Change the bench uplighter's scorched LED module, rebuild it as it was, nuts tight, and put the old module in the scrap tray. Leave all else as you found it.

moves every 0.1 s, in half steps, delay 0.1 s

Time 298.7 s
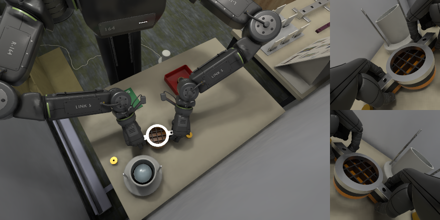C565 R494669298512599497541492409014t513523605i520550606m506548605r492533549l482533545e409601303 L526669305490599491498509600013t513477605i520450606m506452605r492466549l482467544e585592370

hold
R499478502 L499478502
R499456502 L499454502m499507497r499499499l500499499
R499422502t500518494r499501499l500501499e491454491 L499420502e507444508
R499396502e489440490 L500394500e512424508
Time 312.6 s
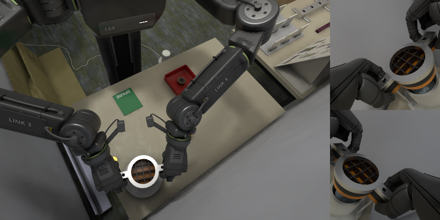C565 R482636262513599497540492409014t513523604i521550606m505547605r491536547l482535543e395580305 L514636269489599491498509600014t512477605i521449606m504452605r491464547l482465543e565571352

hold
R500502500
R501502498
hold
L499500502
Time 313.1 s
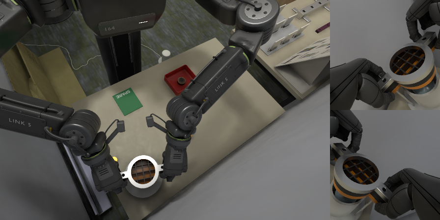C565 R482636262513599497540492409014t513523604i521550606m505547605r491536547l482535543e395580305 L514636269489599491498509600014t512477605i521449606m504452605r491464547l482465543e565571352

hold
R501504503
R500506504t498519494i497489496m501495498
hold
hold
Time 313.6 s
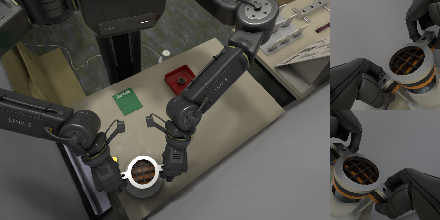C565 R482636262513599497540492409014t512523604i520550606m505547605r491536547l482535543e395580305 L514636269490599491498509600014t512477605i521449606m504452605r491464547l482465543e565571351

Ri498489497m499496499
R501506503
hold
Ri499489496m500494497
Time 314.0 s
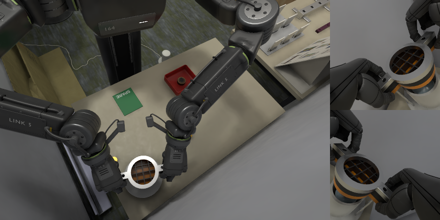C565 R482636262513599497540492409014t512523604i519550606m505548606r491536547l482535543e395580305 L514636269489599491498509600014t512477605i521449606m504452605r491464547l482465543e565571351

Li498510496
R499504502
R498500504
R498498504
hold
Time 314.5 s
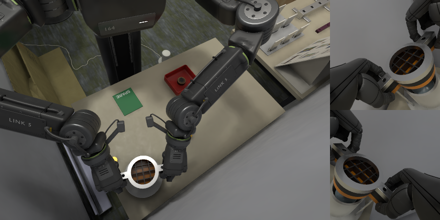C565 R482636262513599497540492409014t512523604i520550606m506548605r491536547l482535543e395580305 L514637269489599491498509600013t512477605i520449605m504452605r491464547l482465543e564571351

R500500504
hold
hold
R500500500
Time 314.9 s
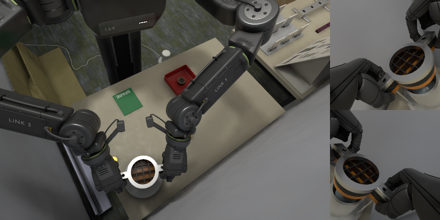C565 R482636262513599497540492409014t512523604i520550606m506548605r491536547l482535543e395580305 L514637269490599491498509600013t512477605i520449605m504452605r491464547l482465543e565571351

R501498498
R501498498 L501498503500500500500
R502500501 L501498503
R501502503t500519494m499495498 L501498503
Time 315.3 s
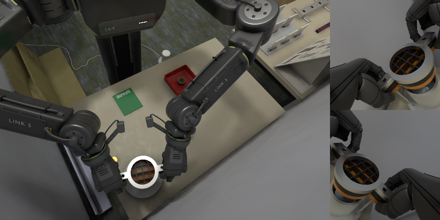C565 R482636261513599497540492409014t512523604i520550606m506548605r491536547l482535543e395581305 L514637269490599491498509600014t512477605i520449605m504452605r491464547l482465543e565571351

R500502504
R500502504
hold
hold
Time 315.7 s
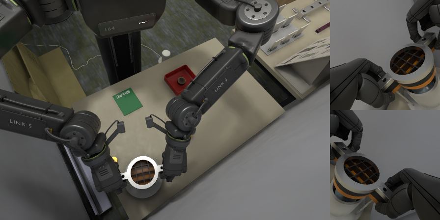C565 R482637261513599497540492409014t512523604i520550606m505548605r491536547l482535543e395581305 L514637269490599491498509600014t512477605i520449605m504452605r491464547l482465543e564571351

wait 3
L502496505
hold
hold
Rt500518494m500493497
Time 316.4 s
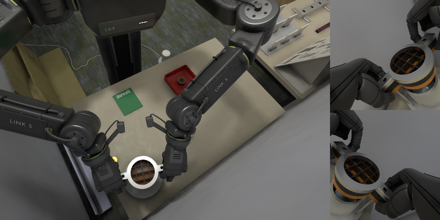C565 R482637262513599497540492409014t512524604i520551606m505548606r491536547l482535543e395581305 L514636269490599491498509600014t512477605i520449605m504452605r491464547l482465543e565571352

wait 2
R501500503500498500500 L500500504500500500500
R501504503 L500504504
R501514503 L500516504
R501524503 L500526504e495512496
R501534503 L501534503
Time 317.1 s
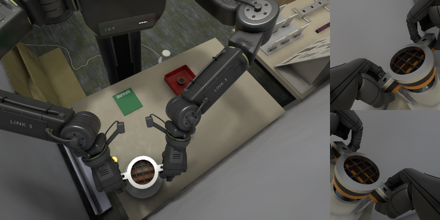C565 R482638262513599497541492409014t513523604i520550606m506548605r491536547l482535543e395581305 L514637269490599491498509600014t512477605i520449605m504452605r491464547l482465543e565571351

R501536503 L501536503
R501524503 L500526504
R501512503 Li498510497m500507497
hold
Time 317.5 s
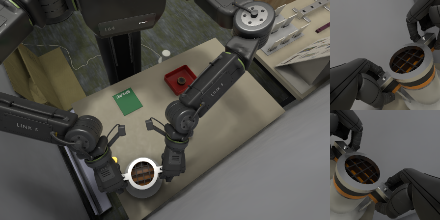C565 R482643261513599497541492409014t513523604i520550606m506548605r491536547l482535543e396584305 L514643269490599491498509600014t512477605i520449605m504452605r491464547l482465543e564574351

L500500504
hold
hold
hold
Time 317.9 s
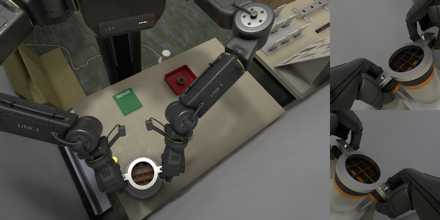C565 R482644261513599497541492409014t513523604i520550606m506548605r491536547l482535543e396584304 L514644269490599491498509600013t512476605i520449606m504452606r491464547l482465543e564575351

L501500503500498500500t499487496i499508497m500505497
Lt500496499i500503499m500502499
Lt500501500i500499500m500499500
Lt500501500i500498500m500499500
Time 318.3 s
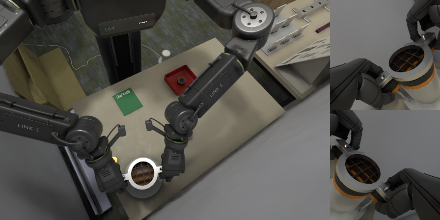C565 R482644261513599497541492409014t513523604i520550606m506548605r491536547l482535543e396584304 L514644269490599491497509600015t512477605i520448606m504451605r491464547l482465543e564575351

Lt500501500i500498500m500498500
Lt500502500i500498500m500497500
Lt500505500i500494500m500493500r500501501l500501501
Lt500506500i500493500m500491500r500502503l500500502
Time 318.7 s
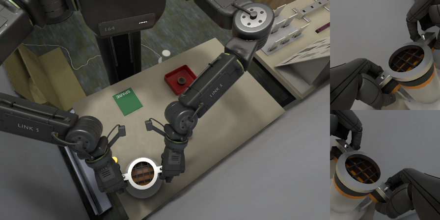C565 R482644261513599497541492409014t513524604i520550606m506548605r491536547l482535543e396584304 L514644269490599491497509600020t512479605i520446606m504449605r491464547l482465543e564575350

Lt500503500i500495500m501493500r500501505l500502504
Lt500499500l500501502
Lr500500502l501501504
Lr500500502l501501503
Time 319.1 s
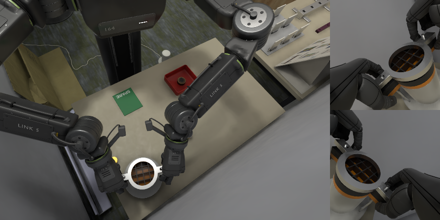C565 R482644261513599497541492409014t513524604i520550606m506548605r491536547l482535543e396584304 L514644269490599491497509600030t512483605i520440606m505441605r491466552l481467546e564575350

L501496503t500499500l501501503
L501484503r500500502
L501472503r500500502l500500501
L500462504
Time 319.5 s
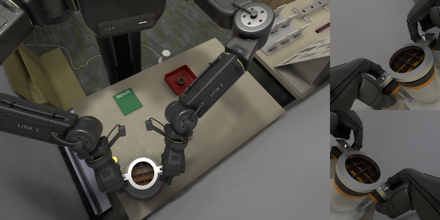C565 R482644261513599497541492409014t513524604i520550606m506548605r491536547l482535543e396584304 L514643269490599491497509600029t513481605i520440606m505440605r491466554l482468549e564575351

L500460504
L500470504r500500501
Li500501500
hold
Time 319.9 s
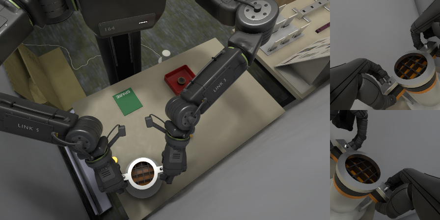C565 R482644261513599497541492409014t513524604i520550606m506548605r491536547l482535543e396584304 L514637269490599491497509600029t513481605i520440606m505440605r491466555l482467550e565571351

hold
hold
Lt500497500i500505500m500503500
Lt500494500i500507500m500506500
Li500507500
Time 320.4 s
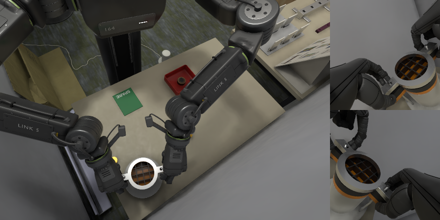C565 R482644261513599497541492409014t513524604i520550606m506548605r491536547l482535543e396584304 L514637269490599491497509600025t513480605i520443606m505442606r491466556l482467550e565571352

Lt500495500i500507500m500506500
Lt500500499i500502499m500506500
Lm500506500
Rt501517495 Lm500506500
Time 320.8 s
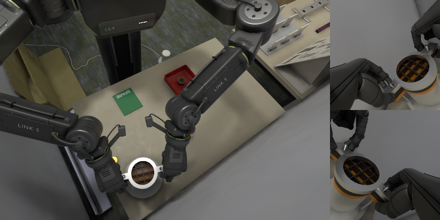C565 R482644261513599497541492409014t513524604i520550606m506548605r491536547l482535543e396584304 L514637269490599491497509600017t513478605i521447606m505449606r491466556l482467550e565571352

Lt500498500i499503499m500501499
Lt501492499i499505499m500502498r500500499l500500499
Lt501488497i499507498m500504497r500500497l501500498
Lt501487497i499507498m500506497
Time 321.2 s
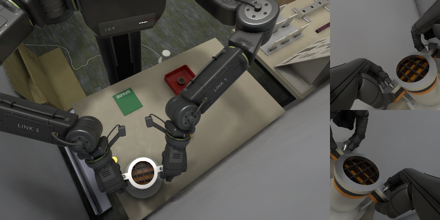C565 R482644261513599497541492409014t513523604i520550606m506548605r491536547l482535543e396584304 L514637269490599491497509600015t513477604i520448605m505450605r491466555l482467549e565571351

L501498503i499508498l501499498
Lm499506497r500500498l501500498
Lr500500498
Lr500500498l500500498
hold
Lm500505498r500500498l500500498
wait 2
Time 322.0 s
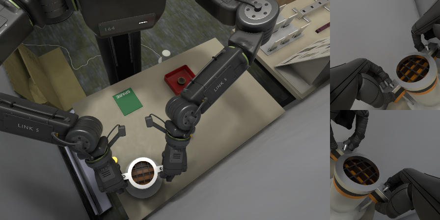C565 R482644261513599497541492409014t513523604i520550606m506548605r491536547l482535543e396584304 L514637269490599491497509600014t513476604i520449606m505451605r492466550l482467545e565571352

Lt500488497r500499498l500499499
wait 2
Rt500509498i499494498m499496498 Lt500494499i499504499m500503499
Rt500501500i500499500m500499500 Lt500500499i500501500m500501500r500501501l500501500
Rt500499500i500501500m500501500 Lt500501500i500499500m500499500
Rt500499500i500502500m500502500 Lt500501500i500498500m500498500
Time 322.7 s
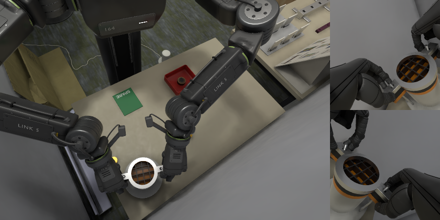C565 R482644261513599497541492409015t513522605i520551606m505548606r491536547l482535543e396584304 L514637269490599491497509600015t513477605i520448606m505451605r492466548l482466544e565571352

Rt500498500i500502500m500503500 Lt500502500i500498500m500497500
Rt500498500i500503500m500503500 Lt500503500i500497500m500497500
Rt500492499i500510499m500511499r500500501l500500501 Lt500507500i500492500m500490500r500500503l501500501
Rt500495500i500509499m500510500r500498505l500498505 Lt500504500l500499503
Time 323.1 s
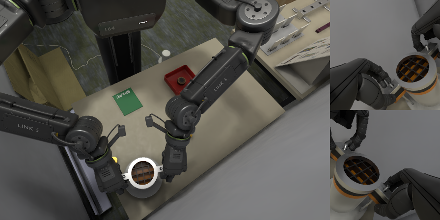C565 R482644261513599497541492409021t513520605i520554606m506552606r491536547l482535543e396584304 L514637269490599491497509600022t513480605i521445606m505447605r492467549l482467544e565571352

Rt500498500i500506499r500499504l500499504 Lt500501500r500501503l500500504
Rt500502500l500499502 Li499499499r500500502
Rr500500502l501499502 Lr500500502
Rl501499502 Ll500500501
Ri500499500l501499502 Lr500500502l500500501
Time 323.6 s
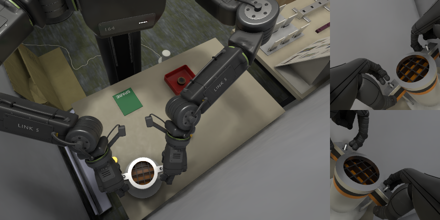C565 R482644261513599497541492409032t513517604i520562605m506561606r491534552l482533548e396584304 L514637269490599491497509600031t513483605i520439605m506439605r492467553l482467548e565571352

Rr500500502 Ll500500501
R499488502l500500501e501488498 L501488503l500500501
R499468502r500500502 L501468503r500499501l501500501e498478504
R498440504500492500500 L505454509500498500500e501468507
R496414509499478502500 L513452519501492498500
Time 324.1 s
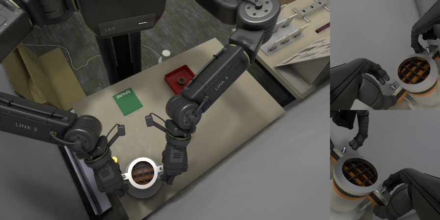C565 R482641261513599497541492409031t513518604i520561605m506561606r492534555l482532550e396583305 L514634269490599491497509600031t513482605i520439605m506439605r492467555l482467549e565570352

R486412524500460504500 L524474538502484496500
R473432547499444506500 L540506556504478495500
R459466567499432506500 L553540571504474495500
R451502581499426506500 L563560583507472494500
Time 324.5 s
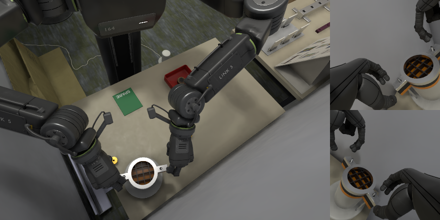C565 R479629266511599500561493421031t513518604i520561605m506561606r492534555l482532550e390577307 L519631275492599491488508599031t513482605i520439605m506439605r492466555l483467550e567565355

R452540577499424506500 L566570589507470494500e545522532
R460572565499424506500 L567572592507470494500e544524534
R474596545498424508500 L567574592506470496500e543528536
R485610526497424507500 L568576590506470496500e539532534
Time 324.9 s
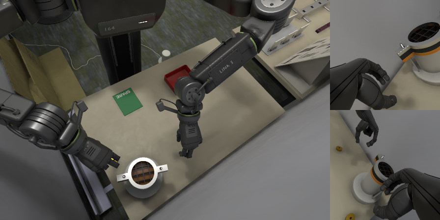C565 R472635277506600502589496454031t513518604i520561605m506561606r492534555l482532550e380578313 L529642289496600493472505596031t513482605i520439605m506439605r492466555l483467550e575568361

R494616513497424507500 L565580586508470497500e537540533
R499616506496424505500 L560586579509470495500e528546524
R502608505494428504500 L547584564509472495500e515552511
R502592505495438502500 L529578542506474496500e502546496
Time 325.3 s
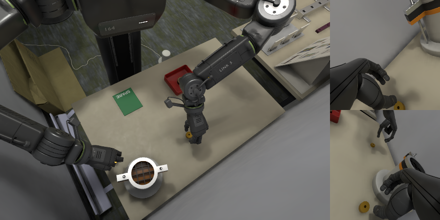C565 R470655279501600502600499495031t513518604i520561605m506561606r492534555l482532550e384585311 L540656303499600497456502590031t513482605i520439605m506439605r492466555l483467550e582575366

R500566504496454500500 L514558522505482498500
L505534509503490499500
R498514504497488501500
hold
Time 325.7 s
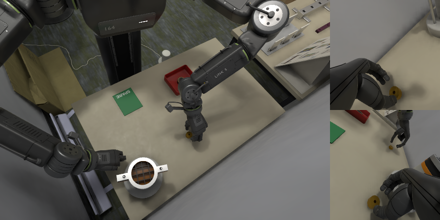C565 R470665280500600501598500520031t513518604i520561605m506561606r492534555l482532550e390592308 L543665307500600500447500585031t513482605i520439605m506439605r492466555l483467550e582581366

R501500503
L501498503
R502502501 L501500503
R500514500 L501514503
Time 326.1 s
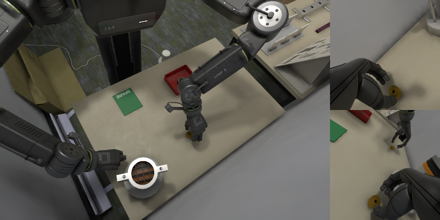C565 R470666280500600500598500521031t513518604i520561605m506561606r492534555l482532550e390593308 L543665307500600500447500585031t513482605i520439605m506439605r492466555l483467550e582581366

R500528500 L500528504
R502534501 L500536504
R501534503 L500534504
R501522503 L501524503
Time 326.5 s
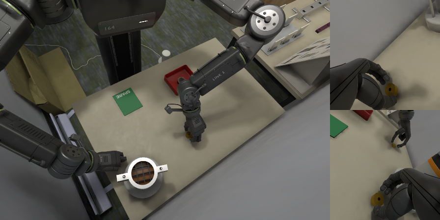C565 R471670279500600500598500521031t513518604i520561605m506561606r492534555l482532550e391595308 L543670307500600500447500585031t513482605i520439605m506439605r492466555l483467550e582584365

hold
hold
hold
hold
hold
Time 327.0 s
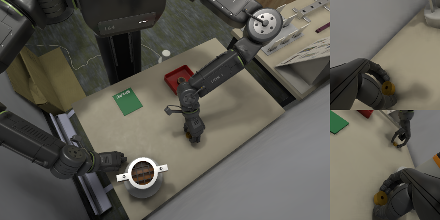C565 R471672280500600500598500521031t513518604i520561605m506561606r492534555l482532550e392596308 L543672307500600500447500585031t513482605i520439605m506439605r492466555l483467550e581586365

hold
L500498500
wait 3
Rt499504500i500495500m500494499 Lt500495500i500504500m500506500
hold
Rt500504500i500495500m500494500 L501500503t500495500i500504500m500506500
Rt500504500i500495500m500495500 Lt500495500i500504500m500506500
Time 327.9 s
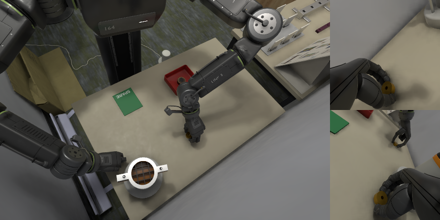C565 R471672279500600500598500521024t512521604i520557605m506556605r492534555l482532550e392596308 L543672307500600500447500585023t513479605i520442605m506443606r492466555l483467550e581586365

Rt500499500i500497500m500495500 Lt499500500m500501500
Ri500501500m500495500 Li500504500m500500499
Rt501505499i500498499m500499499 Lt500496499i501500500m500504499
Rt501511498i499496499m500499499r500500498l501501499 Lt501490498i500501500m500506498r500500499l500500499
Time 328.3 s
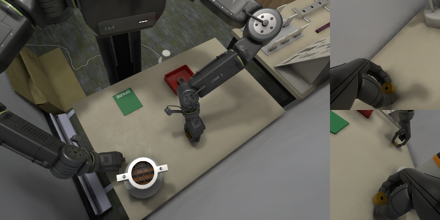C565 R471672280500600500598500521022t512519604i520555605m506552606r492534555l482532550e392596308 L543672307500600500447500585022t512480605i520446605m506444606r492466555l483467550e581586365

Rt501510498l501500498 Lt501488497i500501499m499506498r500500497l500500498
Rm499497499r500500498 Li499503499
Ri499495499r500500498l500500498 Lm499507498l500500498
Rr500500498l501500498 Lr500500498l500500498
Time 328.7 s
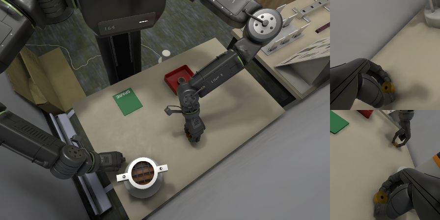C565 R471672279500600500598500521020t513522604i520555606m505553605r492534553l482532548e392596308 L543672307500600500447500585019t513477604i520445605m505445606r492466553l482467548e581586365

Rt500508498r500500498 Li500504499r500500498
Rr500500498l501500498 Lr500500498l501499498
Ri500494498r500500498 Lr500500498
Rm500496498r500500498l500500498 Lr500500498l500499498
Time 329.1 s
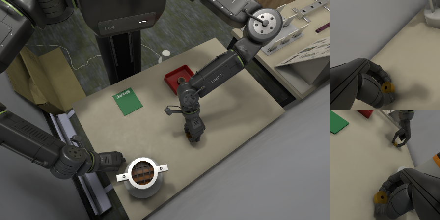C565 R471672279500600500598500521019t512522604i520555606m505553605r492534551l483533546e392596308 L543672307500600500447500585019t513477604i520446605m505445606r492466551l483466545e581586365

Rt501509498r500500498 Lt500489497r499500498
Rr500501498l500501499 Lm500508497l500500498
L500492500i499504499r500499498l500499499
R499496502t502510498 L500480500r500499499
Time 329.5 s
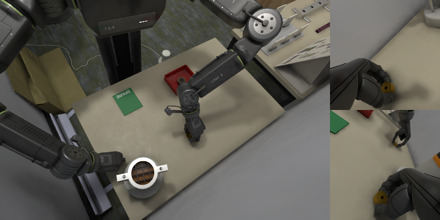C565 R471672279500600500598500521019t512522604i520554605m505552605r492534548l482533544e392596308 L543672307500600500447500585019t513477604i520446605m505445606r491466549l482466543e581586365

R499488502r500501499l500501499 L495456496500498500500e501472498
R499478502t502511498e498500499 L488430488500496500500t500488497r500499499e496456494
R501458503500498500500i499494498e494482499 L475412473500494500500e485448484
R501432503500494500500t501511497r499501499l500501500e492468498 L460406453500492500500r500499499e467450467
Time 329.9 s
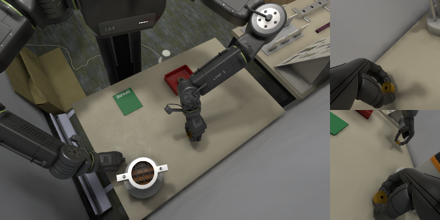C565 R470670279500600500598500521019t512522604i520555605m505552605r492535547l482534543e391596308 L542665305500600500446500584019t513477604i520446605m505445606r492465547l482465543e581583365

R503408499500490500500e493460497 L448410438500490500500e450456452
R507396494500488500500i498493498e497458496 L440412430500488500500e432450443
R513390486500486500500e509460491 L438414426500488500500e423442444
R521390479500484500500e523464484 L436414425500488500500e414432448
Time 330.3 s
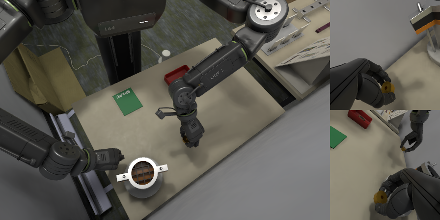C565 R471656279500600500597500526019t512523604i520555605m505553605r491536547l482535543e390590308 L534650295500600500441500581019t513477604i520446605m505445606r492464547l482465543e575574359

R530394470500484500500e539468479 L438414426498488499500e410438453
R539400461500482500500e555470473 L438414426498488499500e411452458
R546410453500482500500e570472469 L438414426497488501500e414468462
R551420449500482500500 L439416427497488501500e412472467
